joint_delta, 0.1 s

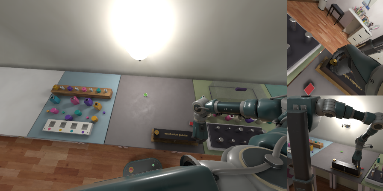R joints 50 69 -104 97 -91 74 31, 228 -362 87, -1 -1 -100, -100 7 1, 20, tips 14 29 124, 24 64 125, 6 63 125, -9 40 62, -21 39 56. Torso joints 895. Base. Camera 121 -18 821, 52 -9 -85, -17 -99 0

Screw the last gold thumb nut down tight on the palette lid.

R459541542459657419583485t502514496i498494498m500493497r500500497l500500498 B500500500
